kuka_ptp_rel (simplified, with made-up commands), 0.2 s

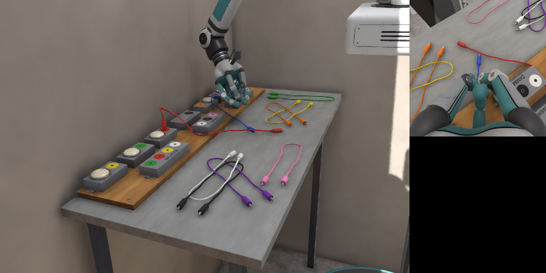R joints 16 69 77 12 76 -24, 503 -76 87, -56 38 -74, 82 12 -56, 22, tips 0 21 114, -5 5 131, 8 11 147, 15 -16 87, -14 -5 147. Torso joints 884. Base. Camera 79 1074 473, 41 -83 -38, -91 -42 -5

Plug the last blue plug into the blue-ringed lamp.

PTP_REL {A1 0.91, A2 1.93, A3 -1.60, A4 1.61, A5 0.46, A6 -0.54}
GRIP(24.9)
SET_thumb({thumb_x 0.0, thumb_y 0.2, thumb_z -1.8})
